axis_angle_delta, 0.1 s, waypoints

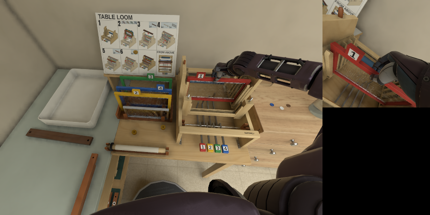R 555 -351 1015, 6 12 -99, 97 -23 3, 7, tips 13 30 104, 20 49 105, 5 49 105, -9 36 47, -18 35 43. Base. Head -10 56. Camera 122 -16 1487, 55 -9 -83, -17 -99 0

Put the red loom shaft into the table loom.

position: -0.1 0.0 -2.3; rotation: -0.21 -0.95 -0.23 0.1; gripper: 0.0; thumb: 0.1 1.6 -0.6; index: -0.2 -0.6 -0.2; middle: 0.0 -0.7 -0.3; ring: 0.1 -0.1 0.0; little: 0.1 -0.1 0.1
base: 0.0 0.0 0.0
head: 0.1 -0.2
